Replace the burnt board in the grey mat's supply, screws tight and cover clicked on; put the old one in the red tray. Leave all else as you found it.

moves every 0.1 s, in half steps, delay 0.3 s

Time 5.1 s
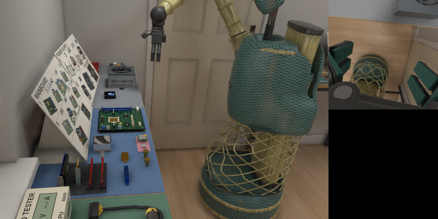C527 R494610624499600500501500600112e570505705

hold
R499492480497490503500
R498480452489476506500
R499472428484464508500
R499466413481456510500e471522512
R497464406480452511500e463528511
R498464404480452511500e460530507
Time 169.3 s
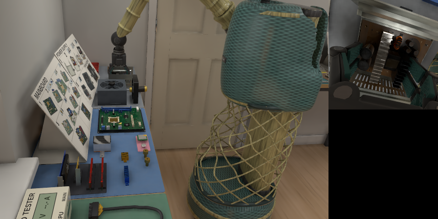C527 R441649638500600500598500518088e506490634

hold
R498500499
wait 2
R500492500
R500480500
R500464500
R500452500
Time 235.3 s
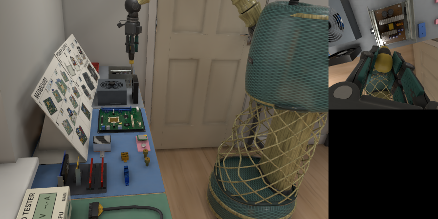C527 R460600631499600500526500596029e552477673

R429496540498402499500
R428500538500404500500
R430504534499406502500e462568534
R433504533499406502500e463568526
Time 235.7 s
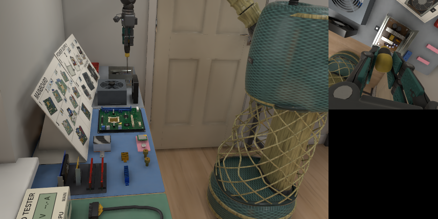C527 R452592636500600500454500589029e548485688

R435506532499408502500e463566515
R443512522499408502500e468560509
R456516517499406502500e474552506
R477522510499406502500e482544512
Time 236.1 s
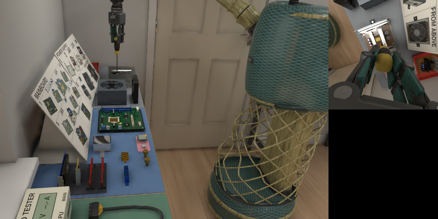C527 R436592645501600500407501536029e539501696

R493526501499408502500e489536517
R501524498499424502500e493526517
R502516496500442500500
R503510499500468500500
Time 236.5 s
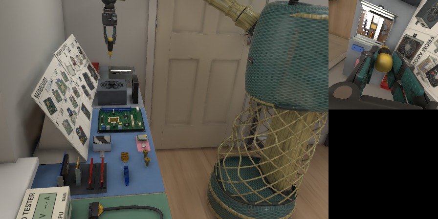C527 R427596649501600500406500466029e534513698

hold
R501498498
R501496498500500500500
R501500498
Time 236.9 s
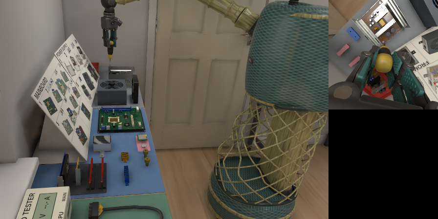C527 R426600649500600500429500429029e532517700

R506508502
R509518504
R507520503
R504518502
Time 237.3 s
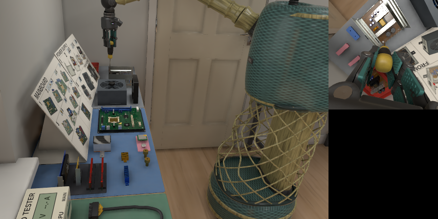C527 R426600649500600500430500429029e532517700

hold
hold
hold
R502500501
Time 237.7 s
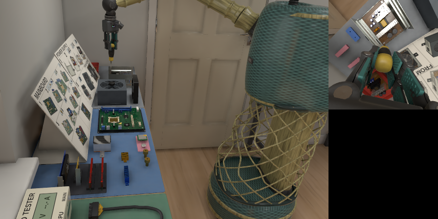C527 R428605650500600500430500429029e533518701

R500504500
R500504500
R500504500
R503506499
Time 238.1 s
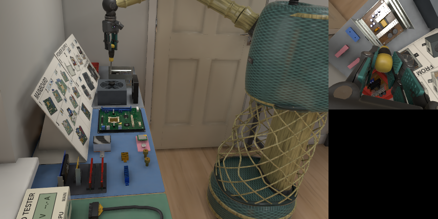C527 R428605650500600500430500429029e533518702

R503506499
R500506500
R500506500
R501498498
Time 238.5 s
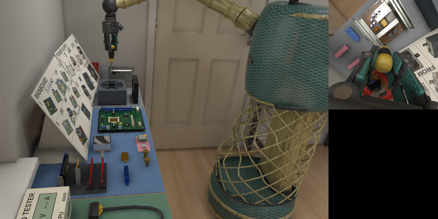C527 R428606650500600500430500429029e532519702

hold
hold
hold
hold
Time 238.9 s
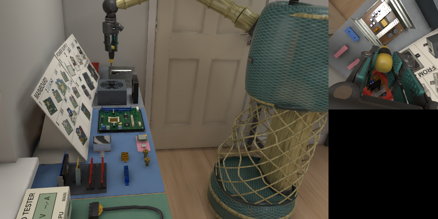C527 R428607650500600500430500429029e532519702

hold
R501504498
R501508498500506500500
R502508496500542500500
R502510494500582500500
R501508492500602500500e500482478
R500506494500606500500
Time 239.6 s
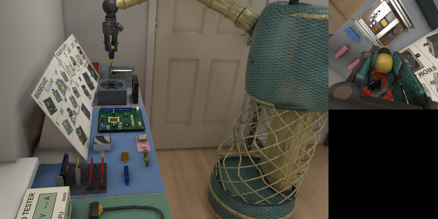C527 R428607650500600500428500430029e532519701

R499506493500608500500
R496506494501608498500
R496506494501610498500e496480462
R495506496503612499500
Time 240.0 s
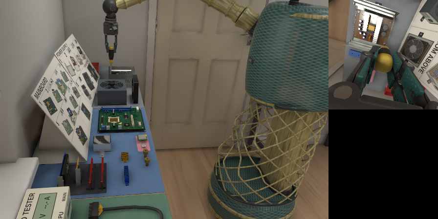C527 R428607649500600500400500493029e533514697

R496506498503614499500e497482460
R496506500501614498500
R496506500501614498500
R496506500503614499500
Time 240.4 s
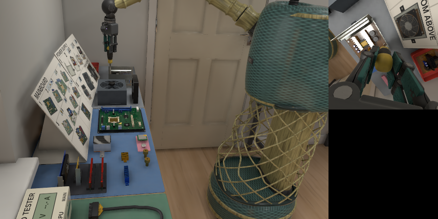C527 R427607647500600500427500568028e532509688

R497506501503614499500e500482452
R499506502501614498500
R498506504501612498500
R499506502501614498500e499490450
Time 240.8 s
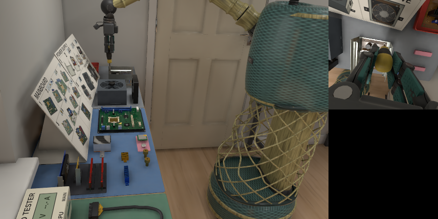C527 R426608647499600499504501600029e533504679

R499506502503614499500
R499506502503614499500
R498506504501614498500e498496447
R498506504501614498500
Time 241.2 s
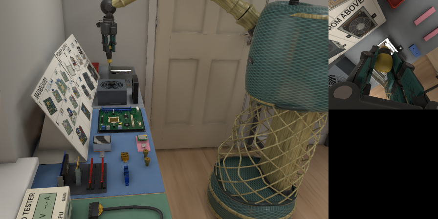C527 R425608648499600499578501562029e533501669

R500506504501612498500
R500504504503612499500
R501504503502584501500e501500461
R502504501502538501500
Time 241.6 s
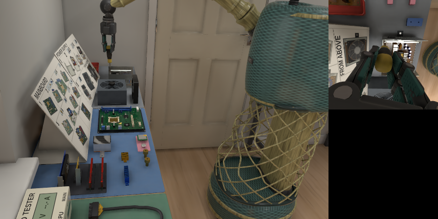C527 R425608649500600499598500481029e533499658

hold
hold
R500502500
R500494500
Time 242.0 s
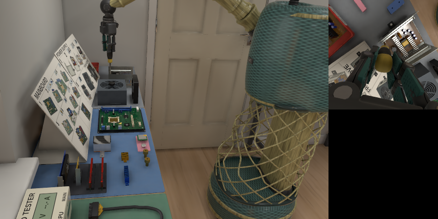C527 R425608649500600500571500430028e533498650

R500484500500492500500
R499484497500452500500
R500492496500410500500
R502498496499392497500
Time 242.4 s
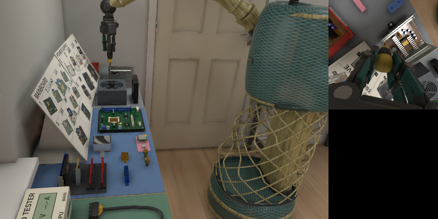C527 R425608649500600500571500430028e534498650

R502498494499390497500e498506558
R504498495498388499500
R504498495497388501500
R504498495498390499500
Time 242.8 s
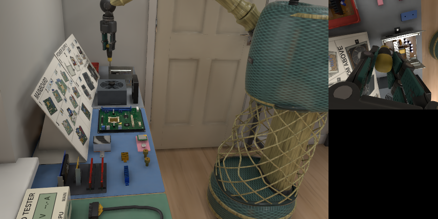C527 R425606649500600500598500479028e534498656

R505498498498388499500
R505498498498388499500e501514556
R506498500500388500500
R506498500500388500500
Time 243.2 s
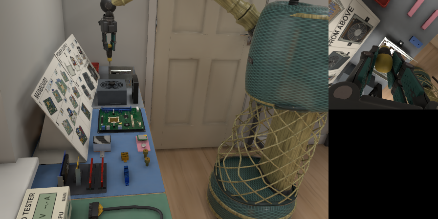C527 R426605648500600500580500560028e534499668

R506498500498388499500e500520552
R506496502498388499500
R503498503498390499500
R503498503500390500500e498526542
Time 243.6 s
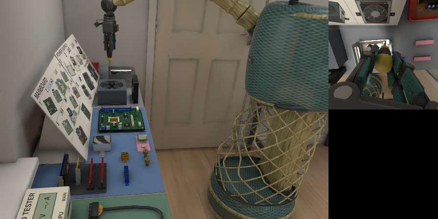C527 R427605648500600500507500600028e534502679

R501498503499392502500
R501498503498392499500
R500498504498394499500
R498498504500394500500e498528532
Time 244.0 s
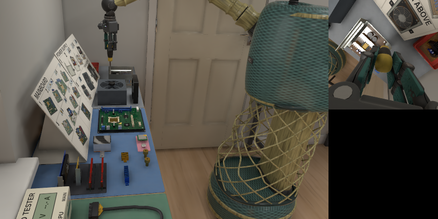C527 R427605649500600500430500571028e533507689

R499496502500392500500
R497498501498394499500
R496498500497396501500
R497500501499420502500e497522518
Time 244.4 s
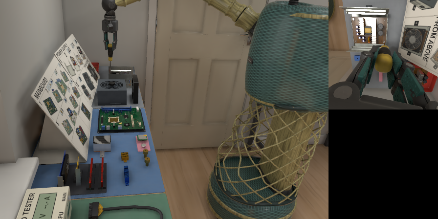C527 R427604650500600500400500498028e533513696

R500498500500464500500
hold
hold
hold
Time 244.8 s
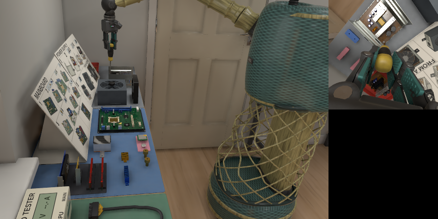C527 R426604650500600500427500432028e532518701

hold
R503510503500498500500
R505520504
R504520502
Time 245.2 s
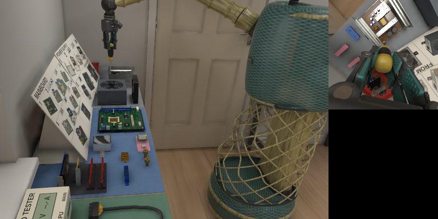C527 R426604650500600500429500429028e532519701

R502514501
R501508498
R501510498500508500500
R502512496500544500500
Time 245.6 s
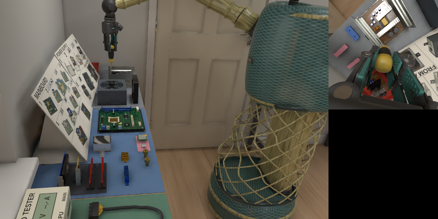C527 R427607651500600500430500429028e532520701

R504512495500582500500e501484487
R505512493502600501500e501480481
R502512494500606500500e501478477
R500512494500608500500e501478472
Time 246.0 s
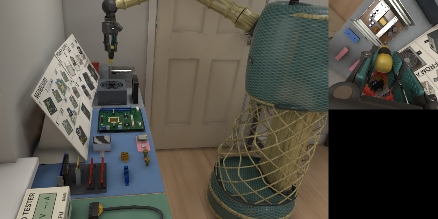C527 R427607651500600500421500439029e532519701

R500512494500610500500e499476470
R499510493502610501500e498478467
R498510495503608499500
R495510496501610498500
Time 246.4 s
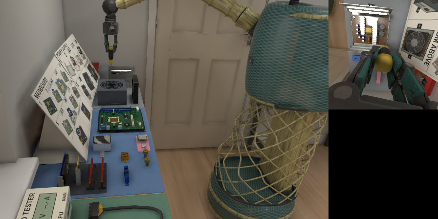C527 R428607649500600500401500512028e532513696

R495510496503612499500
R495510496503614499500e497482454
R496510498502614501500
R496510500500614500500
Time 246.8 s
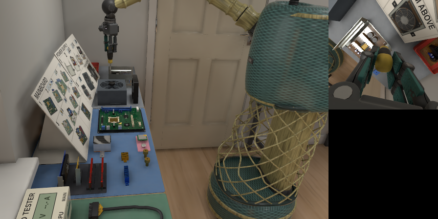C527 R427608648500600499442501581028e533508688

R495510502501614498500
R494510500503614499500e497490449
R496510500503614499500
R497510503502614501500
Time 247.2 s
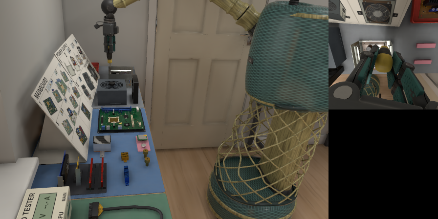C527 R426608648500600499523501597028e533503678

R498510506502614501500
R496510505502614501500e500494448
R498510506502614501500e500496448
R498508506502614501500e499498445
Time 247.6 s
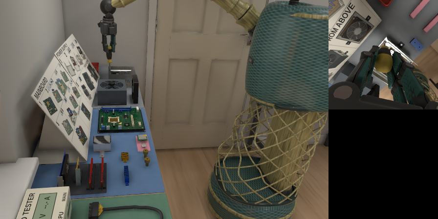C527 R425608648500600499589500546029e533501667

R500508504502614501500e499500444
R499508502502588501500e500500452
R502508501502544501500e500500474
hold
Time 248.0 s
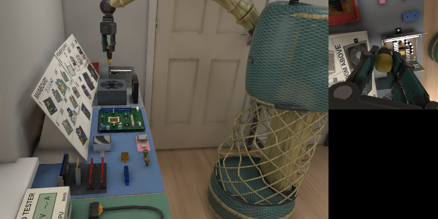C527 R425608649500600499593499463028e533499656

R499508502
hold
R500502500
R502492501
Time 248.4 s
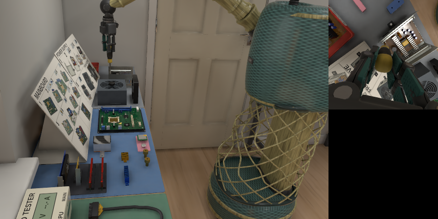C527 R425608649500600500571500430028e533499650

R500488500502476501500
R499488497500430500500
R500494494500398500500
R502498494498388499500e501502556
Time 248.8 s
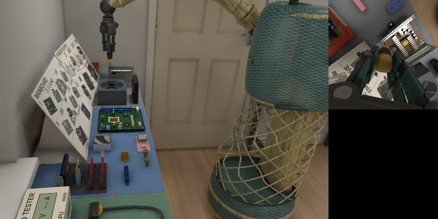C527 R425607650500600500573500431028e534498651

R504498495498388499500
R504498495498390499500
R504498495498390499500e499510556
R504498495500388500500
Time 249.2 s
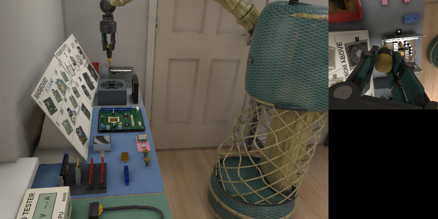C527 R425606649500600500599500490028e534498659

R505498498498388499500
R505498498498388499500e500516554
R505498498500386500500
R506498500500388500500
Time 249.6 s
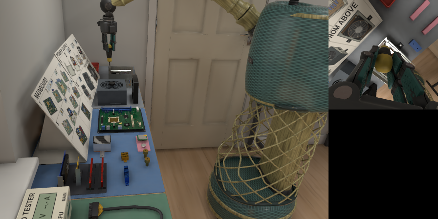C527 R425606648500600500573500568028e533500670

R506498500498390499500e499522549
R506498502498388499500
R505498504498388499500
R504498502500390500500e500524541
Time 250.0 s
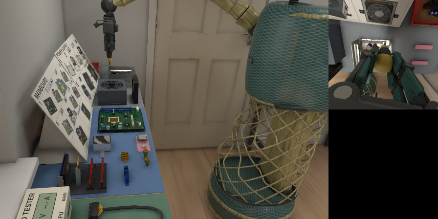C527 R426605648500600500497500600028e533503680

R504496502500392500500
R505498504498394499500
R502498505498394499500
R500498506500394500500e498528532
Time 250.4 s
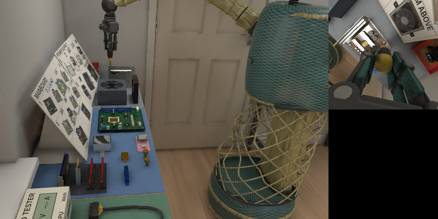C527 R427605649500600500423500564028e533508690

R498498504500394500500
R496500505498396499500
R497498503498404499500
R499498502500440500500
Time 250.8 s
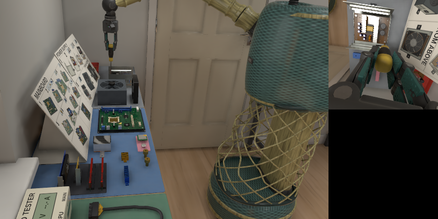C527 R428605650500600500401500487028e533514697

hold
hold
hold
R499508497e498512506
